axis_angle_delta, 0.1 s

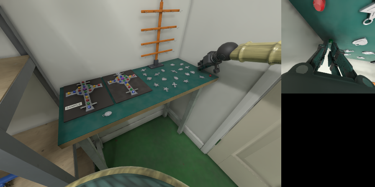R 950 38 35, 64 37 -67, -50 87 0, 11. Camera 124 43 369, 66 39 -64, 51 -86 0

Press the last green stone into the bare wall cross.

position: -1.6 0.4 1.5; rotation: 0.15 -0.16 0.97 0.2; gripper: 0.0
